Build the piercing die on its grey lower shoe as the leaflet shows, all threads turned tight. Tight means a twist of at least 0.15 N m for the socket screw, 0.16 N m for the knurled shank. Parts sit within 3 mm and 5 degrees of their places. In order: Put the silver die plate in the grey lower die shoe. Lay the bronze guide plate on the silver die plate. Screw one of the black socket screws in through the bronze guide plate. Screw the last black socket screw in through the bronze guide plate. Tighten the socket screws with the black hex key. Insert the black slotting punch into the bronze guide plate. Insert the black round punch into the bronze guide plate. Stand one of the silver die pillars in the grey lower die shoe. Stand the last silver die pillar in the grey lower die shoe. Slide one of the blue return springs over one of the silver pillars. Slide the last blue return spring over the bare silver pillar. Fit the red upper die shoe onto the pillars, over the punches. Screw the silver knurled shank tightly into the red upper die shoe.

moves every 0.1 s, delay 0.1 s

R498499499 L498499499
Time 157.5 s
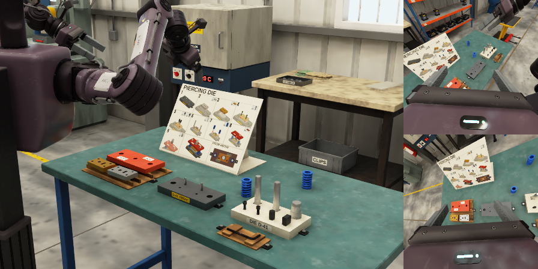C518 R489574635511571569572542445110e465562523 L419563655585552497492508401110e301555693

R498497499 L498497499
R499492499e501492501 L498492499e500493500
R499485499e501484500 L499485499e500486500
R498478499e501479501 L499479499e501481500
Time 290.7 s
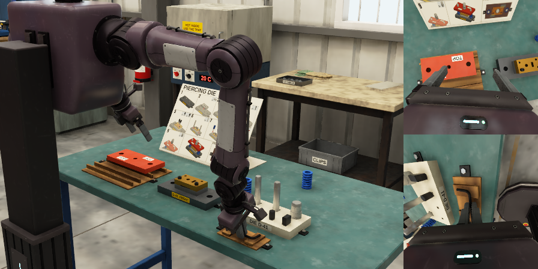C518 R530676566519589542442544432005e517544509 L447641682541586530558500419110e342593675

hold
hold
hold
hold
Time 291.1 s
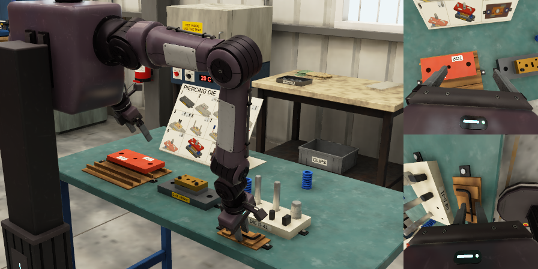C518 R530676566519589542442544432021e517544509 L447641682541586530558500419110e342593675

R498497499
R497489496499499499500
R498479492498495497500
R509473495495483491500
R521472502491471485500
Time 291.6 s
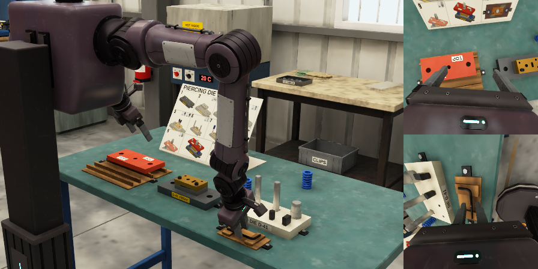C518 R530672565519589541445544429021e516539508 L447641682541586530558500419110e342593675

R528479509489466482500
R531487512488464481500
R532492514488463481500
R531494515488463481500
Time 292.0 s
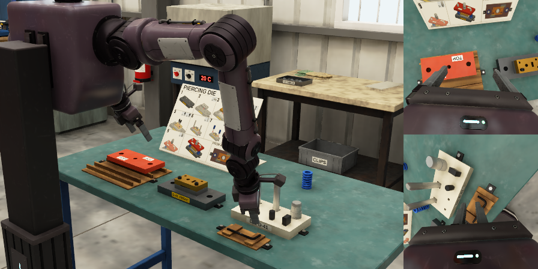C518 R541663568523590537497539408021e514534506 L447641682541586530558500419110e342593675

R532496515488463480500
R532498516489464481500
R530506516490468483500
R526515513491474486500
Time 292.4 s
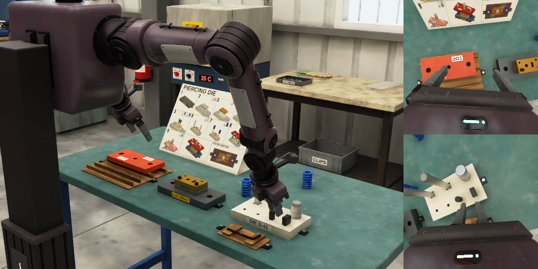C518 R556661575529589536555515418021e517538508 L447640682541586530558500419110e342593675

R515519508495484491500
R503518502
R498510499
R498502499
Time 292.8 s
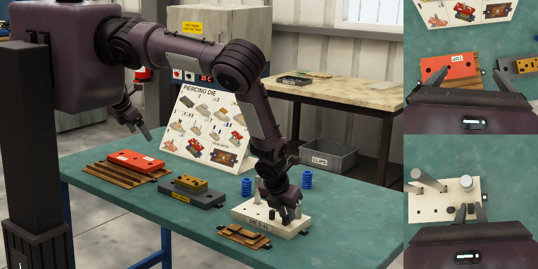C518 R564670578531588536576500435021e520548513 L447641682541586530558500419110e342593675

hold
hold
R499499500500500500479
hold
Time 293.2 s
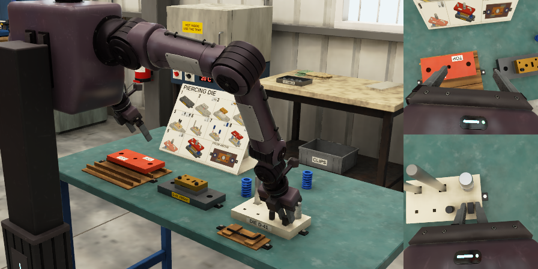C518 R563670578532588537576500434021e520548513 L447640682541586530558500419110e342592675

hold
hold
hold
hold
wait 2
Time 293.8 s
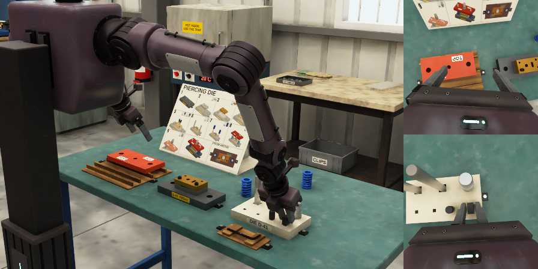C518 R563670578532588537576500434013e520548513 L447640682541586530558500419110e342593675

hold
hold
R498497500
R498489500
R498478501
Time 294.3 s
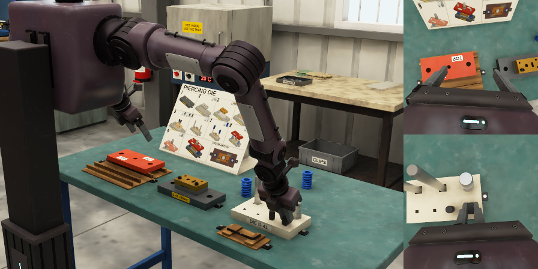C518 R563669578531588537576500434013e520547513 L447641682541586530558500419110e342593675

R494468504
R488463510
R476466520
R466472530
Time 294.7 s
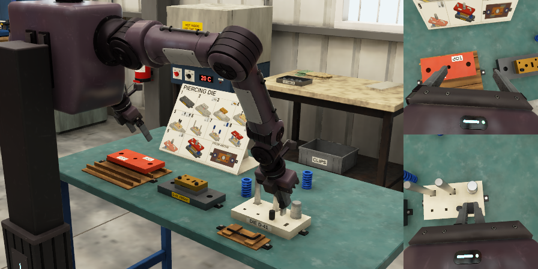C518 R560656581532588536575500434013e517539509 L447640682541586530558500419110e342592675

R460480535
R457486537
R456491538
R456494537
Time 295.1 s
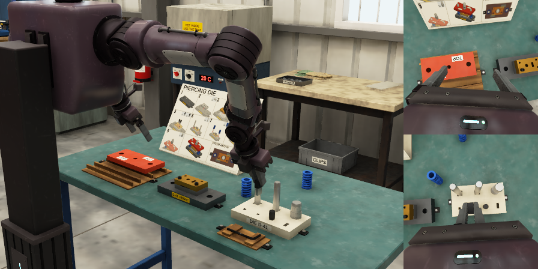C518 R542648597532588536576500434013e518539510 L447641682541586530558500419110e342593675

R456495538500500500500
R456495538
R456495538e515535534
R456497537e513537543
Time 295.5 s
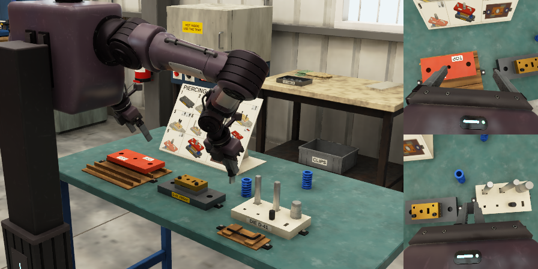C518 R523646614532588536575500434013e523552518 L447640682541586530558500419110e342593675

R456498538
R456502537
R458509535
R462515532
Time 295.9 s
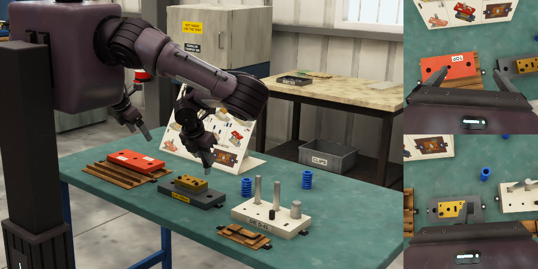C518 R504646630532588537575500434013e526570538 L447641682541586530558500419110e342593675

R474520520
R488520508
R496512501
hold
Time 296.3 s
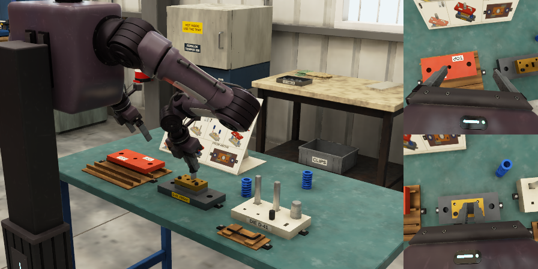C518 R495655638532588536575499434013e523581552 L446641682541586529558500419110e342593675

R500500498
hold
hold
hold
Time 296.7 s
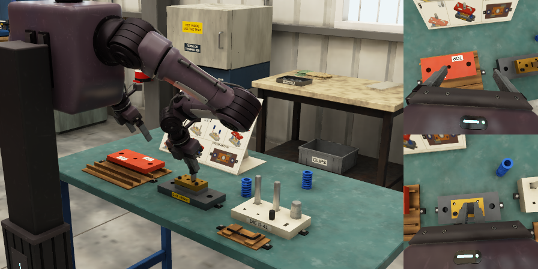C518 R495655638532588536575500434013e523581552 L447641682541586529558500419110e342593675

R500500499
R500501498
R500502498
R499504499
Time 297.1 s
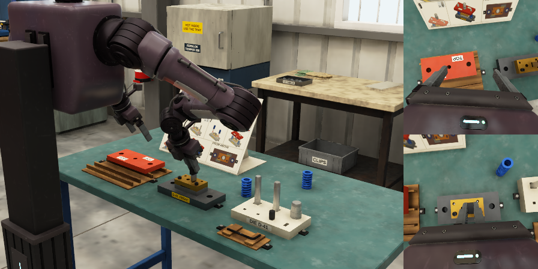C518 R495656638532588536575500434013e523581552 L447641682541586529558500419110e342593675

R499505499
R499505500
R500504499
R499504499
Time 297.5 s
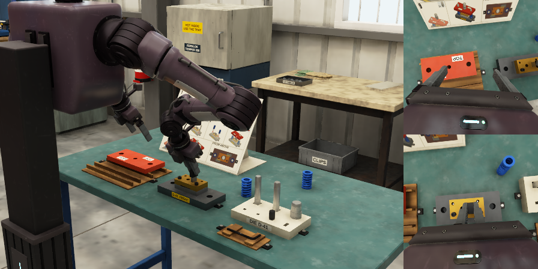C518 R495659638532588536575500434013e524580552 L447641682541586529558500419110e342593675

R499504499
R499505499
R499505499
R499505499
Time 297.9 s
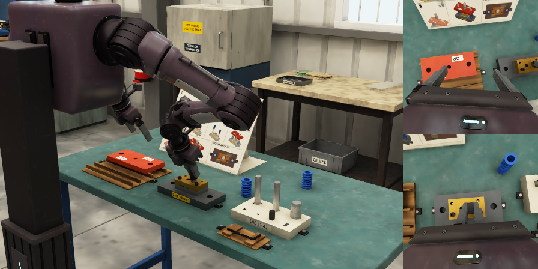C518 R495661638532588536575500434013e524580552 L447641682541586529558500419110e342593675

R499505499
R499504499
hold
R499501499
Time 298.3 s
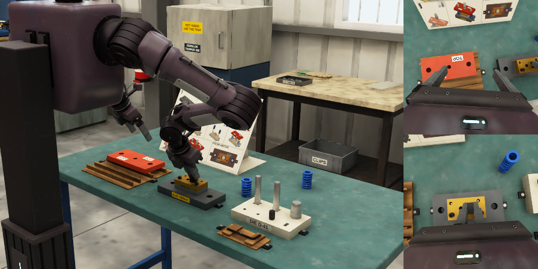C518 R495663638532588536575500434013e524580552 L447641682541586529558500419110e342593675

hold
hold
R500499499
hold
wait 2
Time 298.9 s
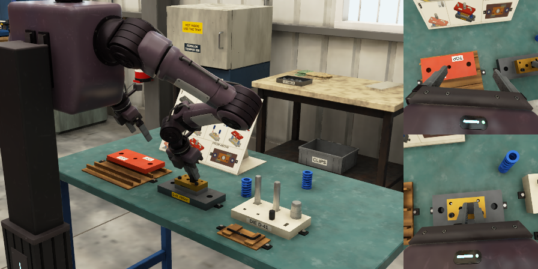C518 R496663638532588536575500434013e524580552 L447641682541586529558500419110e342593675

R499500499500500500515
hold
hold
hold
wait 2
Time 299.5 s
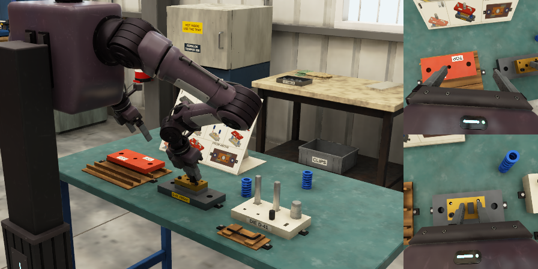C518 R495663638532588536575500434028e524580552 L447641682541586529558500419110e342593675

hold
R499492499
R500481499
R510475490500500499500
R523473479500499499500
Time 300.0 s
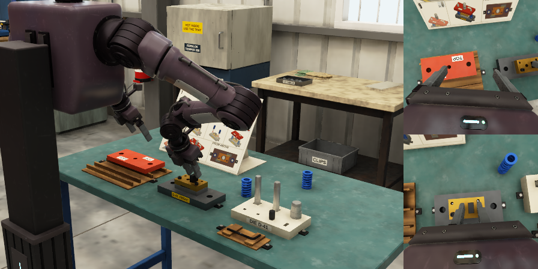C518 R495659638531588536576500434028e524580551 L447641682541586529558500419110e342593675

R534478469500498500500
R540488463500497500500
R543496460501496500500
R543500460501496499500
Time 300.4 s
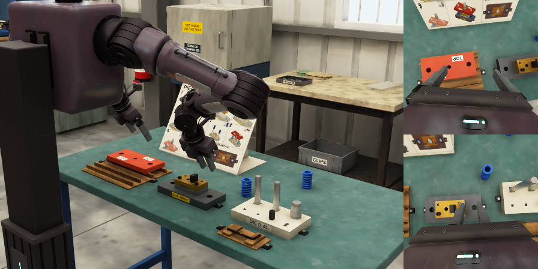C518 R509650626531588537577499437028e527567534 L447641682541586529558500419110e342593675

R542501461501496499500
R543502461500496500500
R543504461500496500500
R543507461501496499500
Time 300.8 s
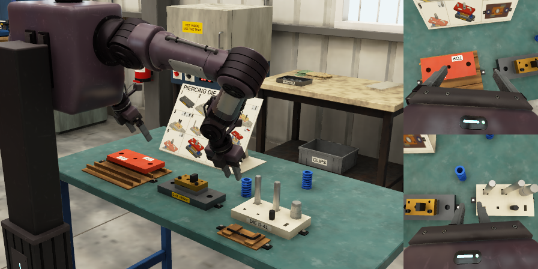C518 R528651609529587540581500442028e522549516 L447640682541586530558500419110e342593675

R541511461501496499500
R539517463500497500500
R531524471500497500500
R521531480
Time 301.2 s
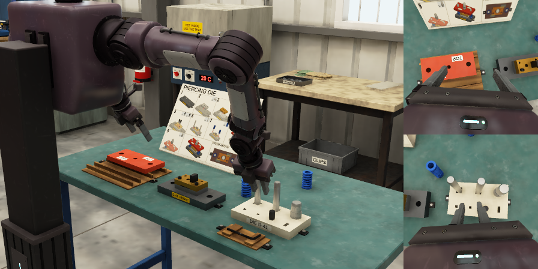C518 R547656592527587542584500446028e518542510 L447640682541586530558500419110e342593675

R510530489
R502523496
R499512500
R497504500
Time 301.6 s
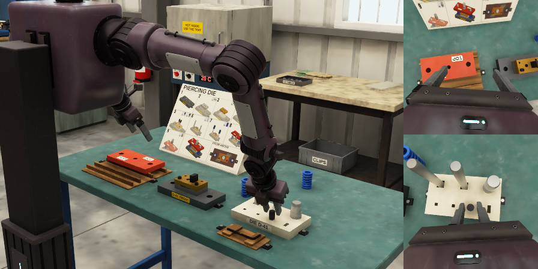C518 R554669586526587543585500448028e520548513 L447641682541586530558500419110e342593675

hold
hold
R499499500500499500472
hold
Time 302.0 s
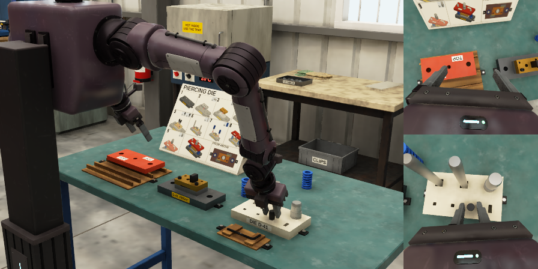C518 R553670586526587542585500448028e520549513 L447640682541586530558500419110e342593675

hold
hold
hold
hold
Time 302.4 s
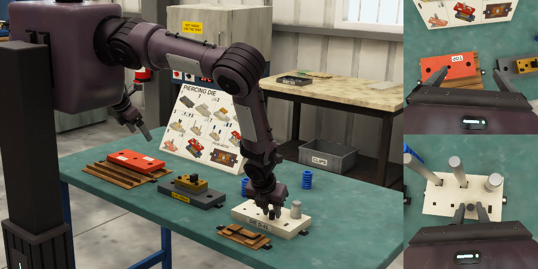C518 R554670586526587543586500448021e520549513 L447641682541586530558500419110e342593675

hold
R499491500
R499479500
R494467504500497500500
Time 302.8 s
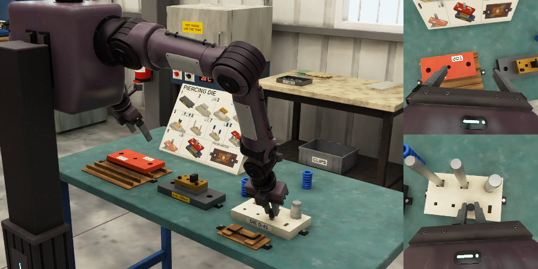C518 R554667586526587543586500448017e520548513 L447641682541586530558500419110e342593675

R486459511500492500500
R474460522500485500500
R463466533500480500500
R455474540500477500500
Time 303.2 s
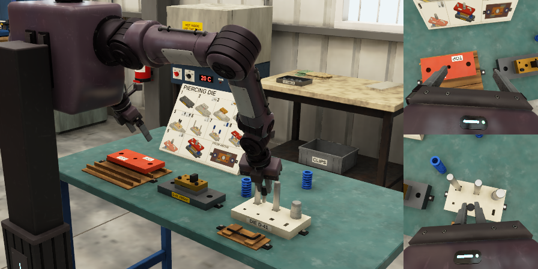C518 R546651593519587546593500463017e517539509 L447640682541586530558500419110e342593675

R452480542500474500500
R451485543500472500500
R451487542501471500500
R450488542501471501500
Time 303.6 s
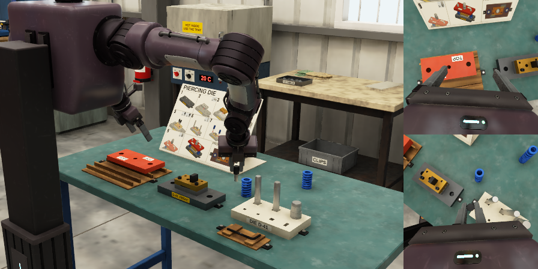C518 R525643612499587550600499503017e519543512 L447641682541586530558500419110e342593675

R450489541500472501500e518528534
R450493541500473500500e519528544
R451499541500474499500
R454514537500476500500
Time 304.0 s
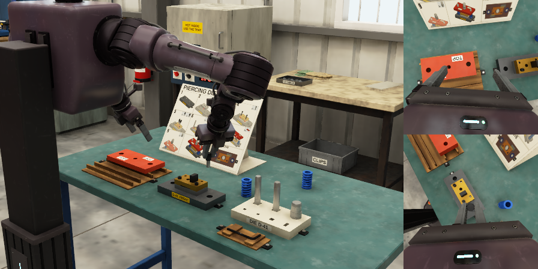C518 R503640630478587545590500544017e526555526 L447641682541586530558500419110e342593675

R461528531500480500500
R474533520500486500500
R488530508500491500500
R496520500
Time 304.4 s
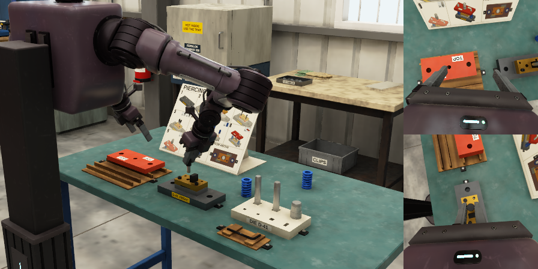C518 R489653642466587536574500568017e529569548 L447641682541586529558500419110e342593675

hold
R500500498501500500500
hold
hold
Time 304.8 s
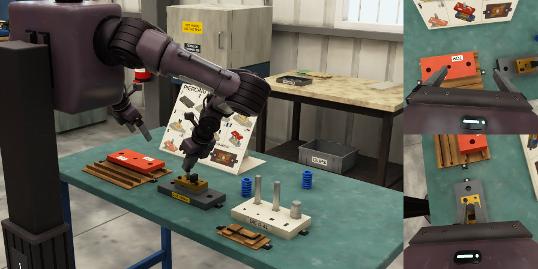C518 R489655642466586537573499568017e528570548 L447640682541586530558500419110e342593675

hold
hold
R500500500499500500500
R500502500
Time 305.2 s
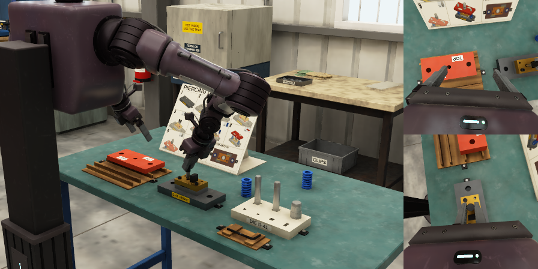C518 R489656642466587537573500568017e528570548 L447641682541586529558500419110e342593675

R499504500
R499504499
R499504499
R499505499
